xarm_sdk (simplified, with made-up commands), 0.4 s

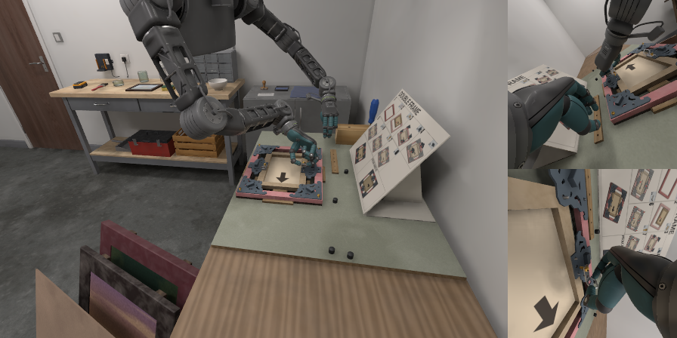R 418 -52 906, 23 -73 -64, 91 40 -14, 8, tips 18 30 107, 18 62 108, 7 45 63, -10 43 56. L 433 198 930, 13 -30 -95, -36 88 -32, 18, tips 15 -31 124, 24 -63 125, 6 -63 125, -10 -40 66. Base. Camera 646 -840 1392, -41 75 -52, 89 45 -5
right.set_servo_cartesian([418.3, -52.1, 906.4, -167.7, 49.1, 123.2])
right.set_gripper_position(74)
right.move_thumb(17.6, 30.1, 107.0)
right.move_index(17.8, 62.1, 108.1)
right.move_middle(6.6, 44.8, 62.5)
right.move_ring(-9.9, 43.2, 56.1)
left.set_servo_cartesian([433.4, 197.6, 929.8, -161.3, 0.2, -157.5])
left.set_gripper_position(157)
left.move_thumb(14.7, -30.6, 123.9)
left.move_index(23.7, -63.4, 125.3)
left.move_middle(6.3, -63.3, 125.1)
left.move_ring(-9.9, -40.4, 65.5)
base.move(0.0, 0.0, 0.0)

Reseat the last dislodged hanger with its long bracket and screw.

right.set_servo_cartesian([418.8, -53.7, 904.0, -167.3, 48.6, 122.4])
right.set_gripper_position(0)
right.move_thumb(17.6, 34.0, 105.1)
right.move_index(18.5, 56.9, 105.7)
right.move_middle(6.6, 44.8, 62.6)
right.move_ring(-9.8, 42.5, 55.8)
left.set_servo_cartesian([433.6, 197.7, 929.8, -161.3, 0.2, -157.5])
left.set_gripper_position(154)
left.move_thumb(14.8, -29.8, 124.1)
left.move_index(23.7, -62.9, 125.4)
left.move_middle(6.2, -62.6, 125.2)
left.move_ring(-9.9, -40.5, 65.6)
base.move(0.0, 0.2, 0.0)
